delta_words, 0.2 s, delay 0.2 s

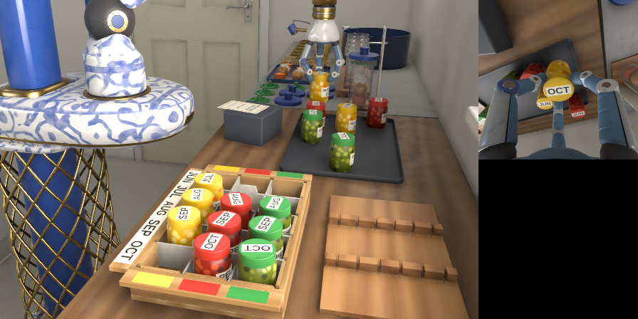R 218 290 1266, 0 100 0, 91 0 42, 42, tips 0 -28 146, 26 14 146, -26 15 146. Base. Camera 427, 0 39 92, 100 0 0

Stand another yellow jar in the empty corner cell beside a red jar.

R left 32 up 31 near 73 cw 5 close 15t500516494i480490492m520488491 B500500500
